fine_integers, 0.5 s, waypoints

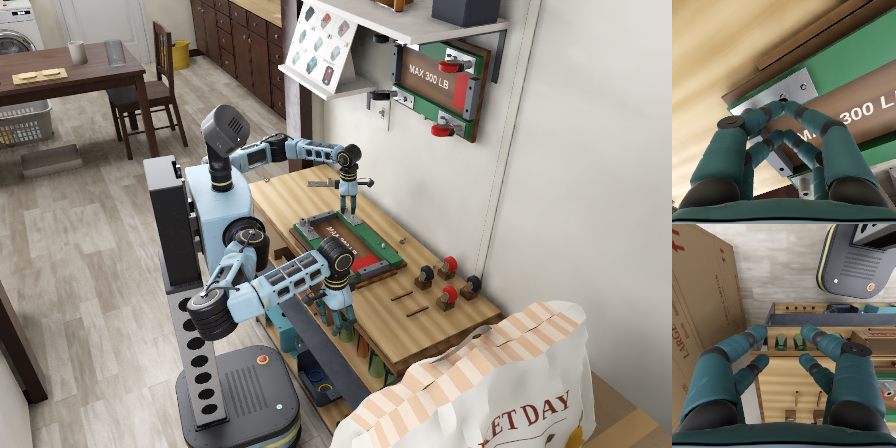R 232 -450 162, 1 0 -100, -16 99 0, 33, tips 19 -25 131, 19 25 131, -19 25 131, -19 -25 131. L 507 131 91, 0 0 -100, -36 -93 0, 0, tips 19 7 131, 19 -8 131, -19 -6 131, -19 6 131. Base. Camera -127 -1345 1129, 31 77 -57, 93 -37 1
23153,-45022,16188,-2464,31250,3,3350,1887,-2466,13098,1857,2504,13118,-1857,2530,13110,-1857,-2529,13074,50698,13088,9084,-30864,5820,-1,0,1871,667,13125,1857,-777,13134,-1857,-638,13077,-1857,556,13083,0,0,0

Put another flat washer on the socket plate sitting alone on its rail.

23180,-44962,16201,-2465,31251,-6,3349,1886,-2522,13091,1857,2550,13112,-1857,2539,13104,-1857,-2539,13068,50684,13186,8943,-30865,5841,-22,12,1880,70,12861,1857,114,12759,-1857,67,12752,-1857,-196,12721,15,-34,-4
